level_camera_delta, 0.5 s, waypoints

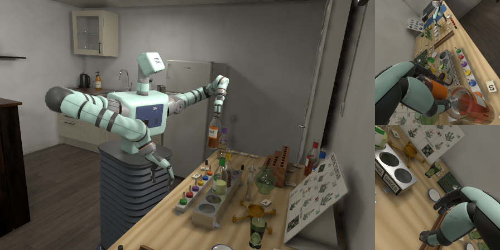R -67 428 802, -1 100 0, 94 1 -34, 44, tips 13 11 104, 18 68 105, 3 68 105. L 180 286 1331, 0 100 0, 10 0 100, 21, tips 13 -23 104, 18 -57 105, 3 -56 105. Base. Camera 1448, 2 25 97, 100 -6 0

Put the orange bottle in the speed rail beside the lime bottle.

R498499501500500500500t500500500i500501500m500499500 L497498501500500500486t502481494i499513496m500505498 B464504380
